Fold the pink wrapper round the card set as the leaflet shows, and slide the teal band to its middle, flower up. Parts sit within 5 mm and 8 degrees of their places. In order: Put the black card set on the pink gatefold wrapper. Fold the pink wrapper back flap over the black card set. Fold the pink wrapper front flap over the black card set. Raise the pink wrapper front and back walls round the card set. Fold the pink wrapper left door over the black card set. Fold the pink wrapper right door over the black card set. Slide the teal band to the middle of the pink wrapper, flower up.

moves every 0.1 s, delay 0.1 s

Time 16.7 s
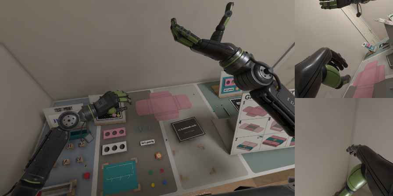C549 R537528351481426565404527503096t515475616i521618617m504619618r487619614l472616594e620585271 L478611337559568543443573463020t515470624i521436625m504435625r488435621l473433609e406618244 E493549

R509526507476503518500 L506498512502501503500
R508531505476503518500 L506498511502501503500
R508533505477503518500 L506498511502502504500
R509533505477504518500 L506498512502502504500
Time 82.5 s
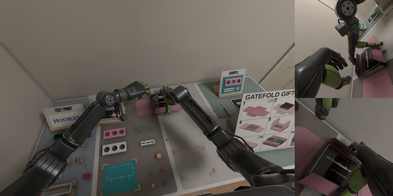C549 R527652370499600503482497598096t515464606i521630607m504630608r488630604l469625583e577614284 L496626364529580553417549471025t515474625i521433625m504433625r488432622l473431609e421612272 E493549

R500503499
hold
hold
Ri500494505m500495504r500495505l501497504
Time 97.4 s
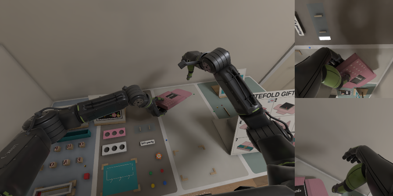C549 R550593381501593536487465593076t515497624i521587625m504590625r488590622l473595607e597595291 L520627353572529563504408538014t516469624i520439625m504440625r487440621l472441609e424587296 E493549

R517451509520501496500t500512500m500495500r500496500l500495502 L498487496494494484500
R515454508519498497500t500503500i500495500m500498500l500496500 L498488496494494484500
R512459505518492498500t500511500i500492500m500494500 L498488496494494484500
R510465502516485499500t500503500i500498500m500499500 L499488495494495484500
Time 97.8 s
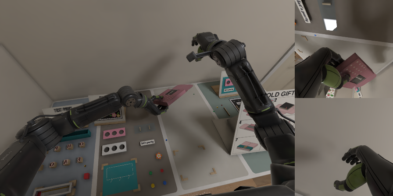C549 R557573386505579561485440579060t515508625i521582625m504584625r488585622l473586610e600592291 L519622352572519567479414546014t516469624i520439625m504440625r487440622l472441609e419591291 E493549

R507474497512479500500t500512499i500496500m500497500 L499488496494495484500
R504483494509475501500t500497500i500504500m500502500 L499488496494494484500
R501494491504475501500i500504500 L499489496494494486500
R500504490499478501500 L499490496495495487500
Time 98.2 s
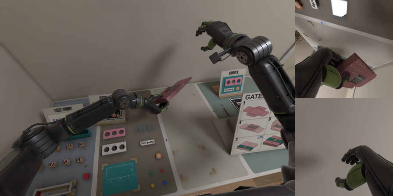C549 R559563386484569571463429560051t515515624i521580625m504582625r488584622l473585609e612585283 L519617351569509572456427551014t516469624i520439625m504440625r487440622l472441609e415596286 E493549

R500512490494479500500e512486492 L499489497495495487500
R500521488490477499500e500499500 L499489496494495485500
R500529486486477498500 L499488496494495484500t499474490i500517494r500503499l501500500
R504533484483479496500 L499488496494494485500
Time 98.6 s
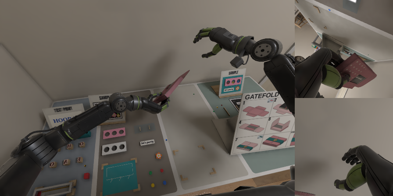C549 R559571381463576554444435552058t515511625i521583625m504583625r488584622l473585609e618579279 L519613350564502577438442553014t516469624i520439625m504440625r487440622l472441609e414600282 E493549

R509536484480482493500 L499490496495495487500
R513537484479485491500 L500492497497497491500
R513533486480489492500 L500495498499498495500
R509523490486493494500
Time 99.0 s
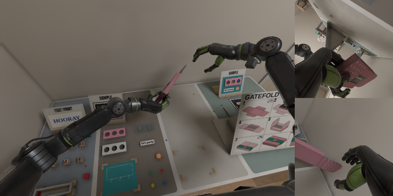C549 R564588373462590520426457552058t515511625i521583625m504583625r488584622l473585609e616578283 L518610349559498581427457552014t516469624i521440625m504440625r487440622l473440609e414604278 E493549

R505513494492496496500
hold
R500499498499500499500 Lt498474490l499500500
hold
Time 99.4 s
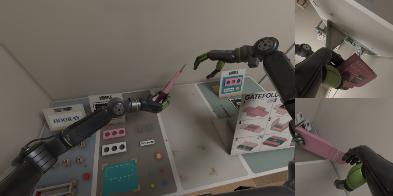C549 R566593371465593509422466552058t515511625i521583625m504583625r488584622l473585609e614578286 L518609349558497581426457552014t516469624i521440625m504440625r487440622l473440609e414605277 E493549

hold
R498501501500500499500
R496504503500499499500
R493509506500498498500
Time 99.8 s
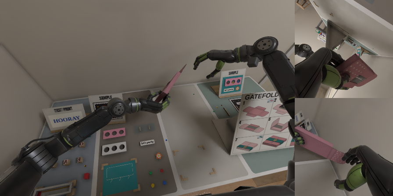C549 R566594371466594508421467552058t515511625i521583625m504583625r488584622l473585609e614577286 L518609349559497581426457552014t515469624i521440625m504440625r487440622l472439609e414605277 E493549

R490512508500498498500
R489514510500497498500
R489515511500497497500
R488514511500497497500
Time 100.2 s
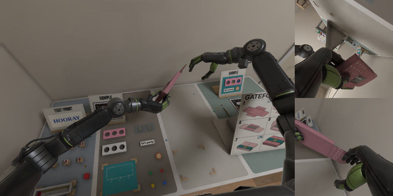C549 R562600375469595507418470549058t515511625i521583625m504583625r488584622l473585609e610579290 L518609349558497581426457552014t515469624i521440625m504440625r487440622l472439609e414605277 E493549

R487512510500497498500 L499498498
R485505509500498499500
R483497509500499499500t500499500l500501500
R482492508
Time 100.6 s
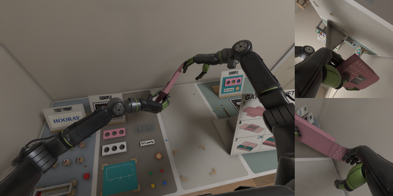C549 R557604380471596505416472546058t515511625i521583625m504583625r488584622l473586609e603580296 L518609349558497581426457552014t515469624i521440625m504440625r487440622l472439609e414605277 E493549

R480491507t500498500i500501500m500502500r500501500l500502500
R479491504
R478491501i500502500m500503500
R478492497m500501500r500501500
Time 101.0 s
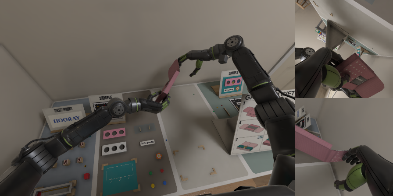C549 R549601383471596505416472546060t515509625i521584625m504585625r488585622l473588609e598579301 L518609349558497581426457552014t515469624i521440625m504440625r487440622l472439609e414605277 E493549

R478493493e498500502
R479495489i500502500e501501499
R481495487e502503497 L500499499500501500500
R482497484e503505495
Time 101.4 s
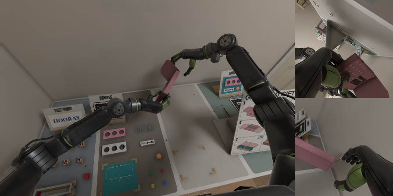C549 R539598380471596505416472546062t515509625i521585625m504586625r488586622l473588609e598579301 L519609349559497581426458552014t515469624i521440625m504440625r487440622l472439609e414605277 E493549

R484499482r500499500l500499500e505505494
R487500480t500505500i500497500m500499500 L499498498
R489500480t500510499i500494500m500497500r500497500l500497500
R492500481t501519498i500490500m500495500 L499498499
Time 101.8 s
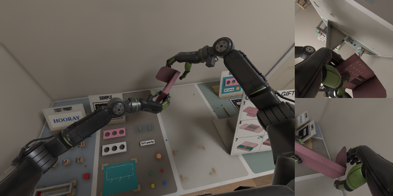C549 R533599372471596505416472546056t515513625i520583625m504585625r488585622l473586609e601581297 L519609349559497581426458552014t515469624i521440625m504440625r487440622l472439609e414605277 E493549

R494500482t501519497i500489499m500493499r500494500l500494500 Lt499473489i499517493m501505498l501501500
R496500483
R496499484t500493501i501501500m500496500r500495500l500496500
R496498484t500495501i501500500m500501500r500493500l500494500
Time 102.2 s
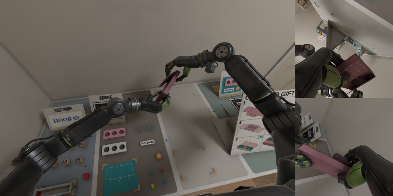C549 R532599366471596505416472546032t515528622i520574625m504578624r488579622l473581609e604582294 L519609349559497581426458552014t515469624i520440625m504440625r487440622l472439609e414605277 E493549

R495498484t500500501i500498500m500501500
R495499485t500510498i500494499m500499500
R495499485t501514497i500492499m500497500
R494500485t502518495i500490499m500495500
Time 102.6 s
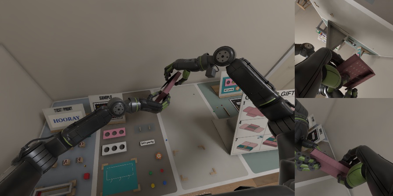C549 R530599360471596505416472546032t515528623i521572625m504578625r488573622l473575609e607583291 L519609349559497581426457552014t515469624i520440625m504440625r487440622l472439609e414605277 E493549

R493500486t502517494i500490498m500495499
R493500488t501511496i500494498m500497499
R493500491t502509498i500491498m500495499r500494500l500494500 Lr501502500l500501500
R495501494t502503500i500494499m500497500
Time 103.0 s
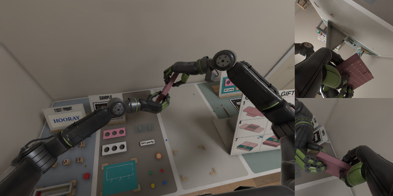C549 R528599355471596506416472546017t514538620i521568624m504572624r488572622l473574609e609583289 L518610349559497581426458552014t515469624i520439625m504440625r487440621l472440609e414605277 E493549

Rt503500501i500495500m500499501
Rt503499501i500498500
Rt503498501i500500501m500502501
Rt502501500i500499500m500500501l500498500
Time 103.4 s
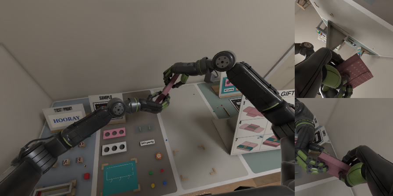C549 R528599355471596505416472546019t515534622i521566624m504571625r488568622l473570609e609583289 L518609349559497581426458552014t515469624i520439625m504439625r488440622l472439610e414605277 E493549

Rt502511497i500494499m500497500
Rt502520493i500488497m500494498r500496499
Rt502523491i500486496m500493498r500495498
Rt502522491i499484495m500494498l500498500
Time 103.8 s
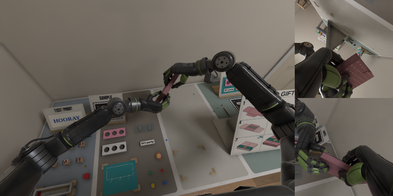C549 R528599355471596505416472546015t516537622i521566625m504568624r488567622l473568609e609584289 L518609349559497581426458552014t515469624i520439625m504439625r488440622l472440610e414605277 E493549

Rt502522491i499483495r500495499
Rt502523490r500496499l500498500
Rm501495499l500498500
Rt503524490 Li500518492r500503499
Lt499477491i500516494m500504499l500501500
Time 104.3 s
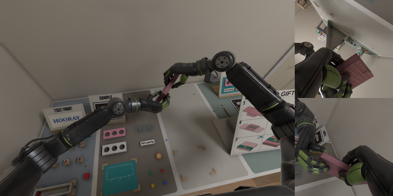C549 R528599355471596505416472546014t516536623i520565625m504566624r487566621l472565609e609584289 L518609349559497581426458552014t515469624i520439625m504439625r488440622l472440610e414605277 E493549

Lt499490497i500507498m500502499r500501500
Lt500501500i499499500m500499500r500499500l500499500
Lt500503500i499497500m500497500r500497500l500497500
Lt499504500i500495500m500495500r500495500l500494500
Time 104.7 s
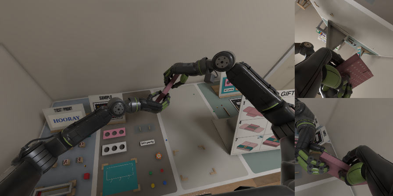C549 R528599355471596505416472546014t516537623i520566625m504566624r487566621l473565609e609584289 L519609349559497581426458552017t516471624i520438625m504439625r488440622l472440610e414605277 E493549

Lt499511500i500487500m500487500r500487500l498484500
Ri500482494l500498500 Lt499511500i501489500m500489500r500487500l499486500
Lt500507500r500491499l501490499
hold
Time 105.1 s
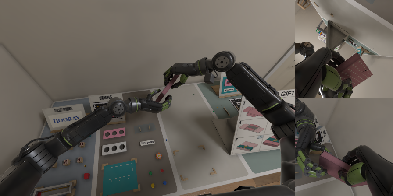C549 R527599355471596505416472546014t517537623i521566625m504566624r487565621l473564609e609584289 L519609349559497581426458552040t514481624i521426625m504426625r487426622l471424610e414605278 E493549

hold
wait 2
Rt500523489l500501500
hold
hold
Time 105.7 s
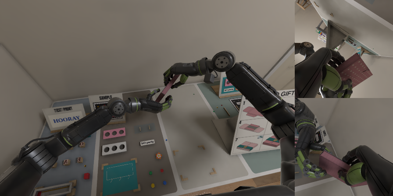C549 R527599355471596505416472546014t517537623i521566625m504566624r487565621l473565609e609584289 L519609349559497581426458552041t515481624i521425625m504426625r487425621l473423609e414605278 E493549

Rl500498500
L499499498
L494500490
Rl500500499 L487502479
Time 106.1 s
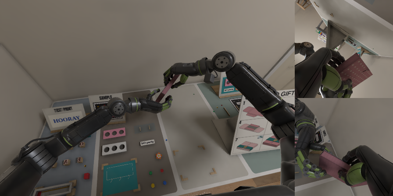C549 R527599355471596505416472546014t517537622i521566625m504566624r487565621l472564609e609584289 L518609348559497581426457552041t515481624i521425625m504426625r487425621l473423609e413605276 E493549

L483503473500501501500
L483503473499503503500m500499500r500499500
L485503477497507507500
L489503482496512511500i500499500l500499500
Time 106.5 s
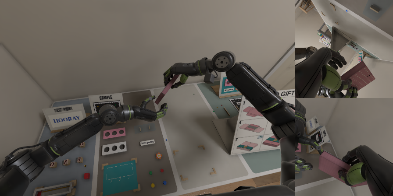C549 R527599355471596505416472546014t517537622i521566625m504566624r487565621l472564609e609584289 L512611338561500579429456555041t515481624i521425625m504425625r487425621l473423609e406605271 E493549

L493503488494517515500
L496503492493520518500t500501500m500499500r500499500
L497502494493520520500l500499500
L498503494493520521500i500499500
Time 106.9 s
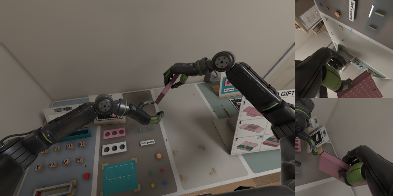C549 R528599355471596505416472546014t517537622i521566625m504566624r487565621l472564609e609584289 L510614333578526557461447576042t515482624i521424625m504424625r487424621l473422609e404594281 E493549

L497503495494520522500
L497504495495519522500
L496505496495518523500
L496506497496517524500
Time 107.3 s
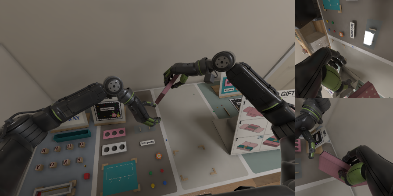C549 R528599355471596505416472546014t517537622i521566625m504566624r487565621l472564609e609584289 L508618330577555532502448585043t515482624i521424625m504424625r487423621l473422609e413583294 E493549

L495506497497515525500
Rt499523490i499481493m500495498r501498500l501500500 L494507497498513526500
L490507497500509526500
L485507497501505527500
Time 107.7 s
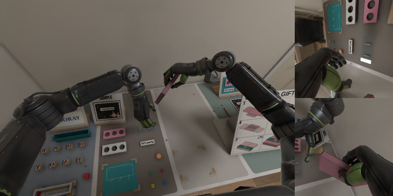C549 R527599354471596505416472546014t516537623i521566625m504566624r488566622l473565609e609584288 L505622328559579517534457584043t515482624i521424625m504424625r487423621l473422609e424575301 E493549

L477506496501499526500
L468504495502494523500
L459501494502489519500
L451499494501486516500e476486497
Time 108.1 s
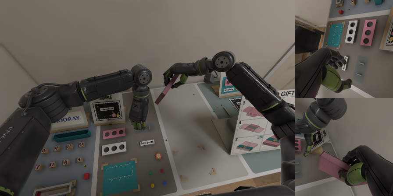C549 R527599354471596505416472546014t516537623i520566625m504566624r488566622l473565609e608584289 L490625327524595521543471585043t515482624i521424625m504424625r487423621l473422609e427568304 E493549

L447498493500484513500e469479495
L447497493500484511500e468484492
L447497493499484509500e467492488
L447496493498485507500e466496485
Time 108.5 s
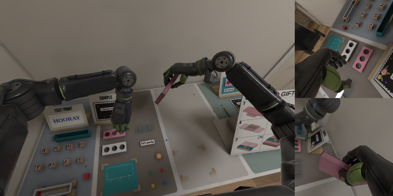C549 R527599354471596505416472546014t516537623i520566625m504566624r488566622l473565609e609584289 L470624325504597524529476593043t515482624i521424625m504424625r487423621l473422609e417562302 E493549

L446495494498485506500e465495482
Rm500495498r500496499l499500500 L445495493497485505500e466495480
L446495493497486504500e469491480
L446495494498486504500e470484479
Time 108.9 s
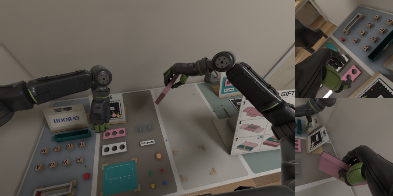C549 R528600355471596505416472546014t516537623i520566625m504566624r488566622l473565609e609584288 L446623322491598519509481598043t515482624i521424625m504424625r487423621l473422609e401560294 E493549

L447496494498486504500e473486479
Re500499501 L449498494498486504500
L461508495498489503500
L475520497499493502500
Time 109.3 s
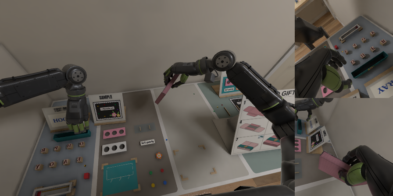C549 R528599355471596505416472546014t516537623i520566625m504566624r488566622l472565609e609584289 L424621320482597514490484598043t515482624i521424625m504424625r487423621l473422609e389555284 E493549

L489525498
L497520499500499501500
L501511499
hold
